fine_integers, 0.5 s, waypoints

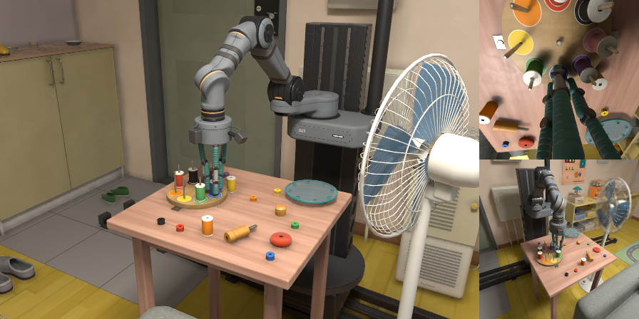R 610 -108 45, 0 0 -100, -75 -66 0, 27. Base. Camera 1534 492 550, -81 -46 -36, -49 87 0
61008,-10831,4457,-28591,12933,-27,2672,0,0,0

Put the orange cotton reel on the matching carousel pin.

60994,-10854,4494,-28597,12931,-13,4791,0,72,1
